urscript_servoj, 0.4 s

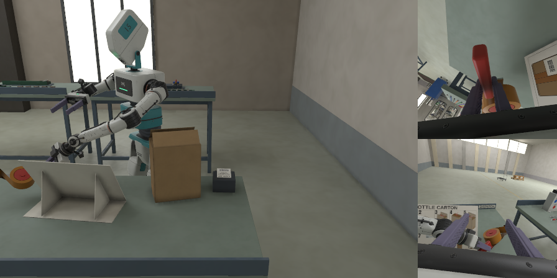R joints 65 27 -68 126 12 -72 62, 534 40 1140, 84 47 -26, 49 -87 -1, 88. L joints 73 31 -100 71 74 -20 -130, 681 88 852, 58 -47 -66, 15 86 -48, 22. Torso joints 395. Base. Camera 1039 1795 1592, -62 -71 -34, -75 66 1
servoj([1.1337, 0.4666, -1.1841, 2.2070, 0.2067, -1.2616, 1.0821]) # right
rq_move(79) # right
servoj([1.2816, 0.5428, -1.7420, 1.2416, 1.2858, -0.3473, -2.2662]) # left
rq_move(212) # left
set_torso([0.395])
set_base([0.000, 0.000, 0.0000])

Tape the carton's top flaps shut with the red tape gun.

servoj([1.1421, 0.1567, -1.2906, 2.0410, 0.0723, -1.3258, 1.1127]) # right
servoj([1.3252, 0.6004, -1.5828, 1.1702, 1.6490, -0.3415, -2.1539]) # left
rq_move(255) # left
set_base([0.000, 0.000, 0.0003])
